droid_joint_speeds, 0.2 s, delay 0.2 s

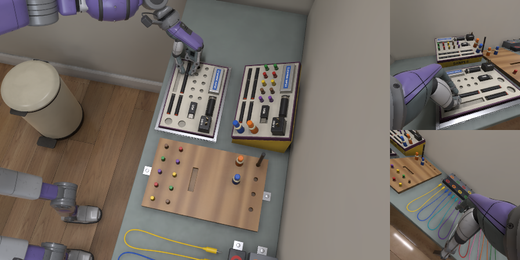R joints 24 33 -12 144 21 -103 33, 362 -192 129, -10 0 -99, 99 0 -10, 96, tips 15 -12 123, 21 106 124, 4 106 125, -13 107 122. L joints 44 53 -19 54 106 -57 -35, 498 427 17, -5 -50 -86, -100 10 -1, 3, tips 15 -34 123, 16 -58 126, 6 -45 62, -10 -43 56. Torso joints 449. Base. Camera 572 -119 914, -4 37 -93, 100 7 -2

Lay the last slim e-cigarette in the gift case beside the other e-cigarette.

[0.02, 0.00, 0.01, 0.01, 0.01, -0.02, 0.00, 0.00, 0.000, 0.000, 0.000, 0.000, 0.000, 0.000, 0.000, 0.000, 0.000, 0.000, 0.000, 0.000, 0.00, 0.45, -0.23, 0.77, -0.22, 0.17, 0.49, 0.90, 0.000, -0.021, -0.001, 0.000, 0.000, 0.000, 0.000, 0.009, 0.020, 0.000, 0.008, 0.015, -0.005, 0.000, 0.000, 0.00]
